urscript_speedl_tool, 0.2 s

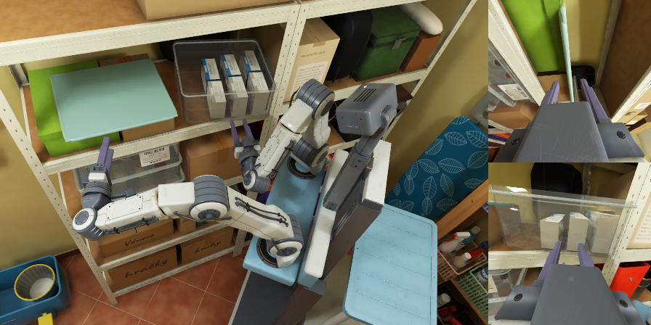R 86 871 844, -23 0 97, 97 0 23, 33. L -291 810 649, -6 0 100, 0 -100 0, 43. Camera 2330, 9 79 61, 99 -12 0

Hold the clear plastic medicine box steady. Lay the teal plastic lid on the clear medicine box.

speedl(in_tool([0.000, 0.000, 0.000, 0.00, 0.00, 0.00]), a=5) # right
rq_move(150) # right
speedl(in_tool([0.000, 0.000, 0.000, 0.00, 0.00, 0.00]), a=5) # left
rq_move(118) # left
